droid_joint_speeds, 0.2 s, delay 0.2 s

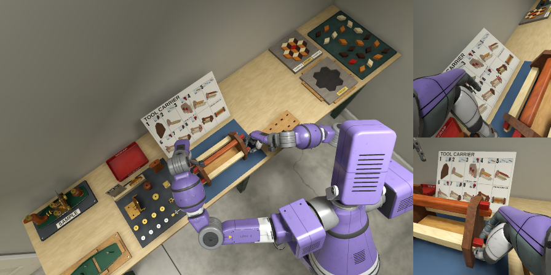R joints 88 11 -66 108 37 -75 81, 472 175 100, -12 51 -85, 98 22 -1, 10, tips 16 30 124, 16 64 125, 6 45 64, -10 43 57. L joints 98 77 -38 85 88 -84 -10, 514 464 243, 0 0 -100, -97 26 0, 60, tips 15 4 124, 15 -98 125, 6 -43 74, -10 -40 66. Torso joints 389. Base. Camera 119 443 1349, 36 -7 -93, -37 -92 -8

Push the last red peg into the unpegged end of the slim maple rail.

[0.03, 0.03, 0.04, 0.04, 0.05, -0.04, -0.01, 0.80, 0.000, 0.000, 0.000, 0.000, 0.000, 0.000, 0.000, -0.004, 0.012, 0.000, -0.006, 0.020, 0.00, 0.00, 0.00, 0.00, 0.00, 0.00, 0.00, 0.38, 0.000, 0.000, 0.000, 0.000, 0.000, 0.000, 0.000, 0.000, 0.000, 0.000, 0.000, 0.000, 0.000, 0.000, 0.000, 0.00]
